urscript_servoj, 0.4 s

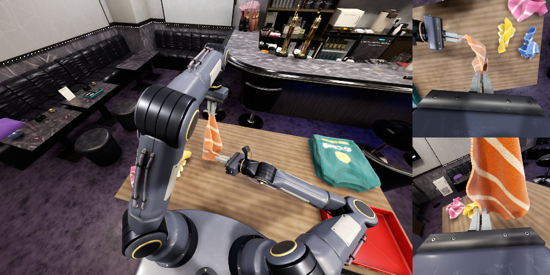R joints 50 89 74 127 62 -27 -151, 413 51 236, 32 88 -34, 89 -40 -21, 3. L joints -47 42 -51 63 11 92 167, 517 115 427, -5 2 -100, 28 96 1, 4. Torso joints 590. Base. Camera 48 18 820, 63 16 -76, 25 -97 0
servoj([0.8812, 1.5483, 1.2974, 2.2205, 1.0744, -0.4796, -2.6351]) # right
rq_move(248) # right
servoj([-0.8233, 0.7345, -0.8935, 1.0928, 0.1836, 1.6104, 2.9199]) # left
rq_move(246) # left
set_torso([0.590])
set_base([0.000, 0.000, 0.0000])

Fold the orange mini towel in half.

servoj([0.7677, 1.4980, 1.4115, 2.2860, 1.0826, -0.7897, -2.3407]) # right
rq_move(252) # right
servoj([-0.7604, 0.7833, -0.8734, 1.0493, 0.1980, 1.6226, 2.8817]) # left
rq_move(255) # left
set_base([0.000, 0.000, 0.0002])
